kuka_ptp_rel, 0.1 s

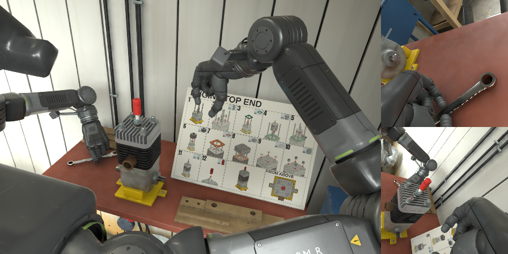R joints 116 65 -66 109 114 -76 -2, 436 -206 352, 10 14 -98, 56 81 18, 20, tips 16 22 124, 15 71 125, 6 43 74, -10 40 66, -22 39 59. L joints 92 28 -98 48 128 -91 -121, 561 197 -4, 6 -6 -100, 72 69 0, 2, tips 18 -34 106, 19 -58 108, 7 -43 67, -10 -40 60, -21 -40 54. Torso joints 188. Base. Camera -108 -326 633, 82 23 -52, 30 -95 5

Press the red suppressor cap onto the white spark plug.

R: GRIP(20.1)
L: PTP_REL {A1 0.11, A2 0.07, A3 0.05, A4 0.14, A5 0.00, A6 -0.06, A7 0.12}
L: GRIP(0.0)
